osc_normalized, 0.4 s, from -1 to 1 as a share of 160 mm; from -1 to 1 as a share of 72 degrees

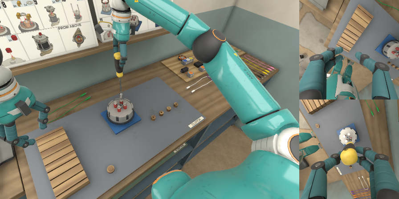R 593 -124 339, -3 8 -100, 94 -33 -5, 20, tips 0 -20 145, 12 22 146, -12 13 144. L 479 209 292, 0 0 -100, 50 -87 0, 30, tips 0 24 145, 12 -23 147, -12 -23 147. Base. Camera 130 133 692, 50 -47 -73, -60 -79 9

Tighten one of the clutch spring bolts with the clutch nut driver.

[0.020, -0.001, 0.004, -0.002, -0.006, 0.248, 0.91, 0.000, 0.000, 0.000, 0.000, 0.000, 0.000, 0.000, 0.000, 0.000, 0.000, 0.000, 0.000, 0.000, 0.000, 0.000, 0.53, 0.000, 0.000, 0.000, 0.000, 0.000, 0.000, 0.000, 0.000, 0.000, 0.000, 0.000, 0.000]
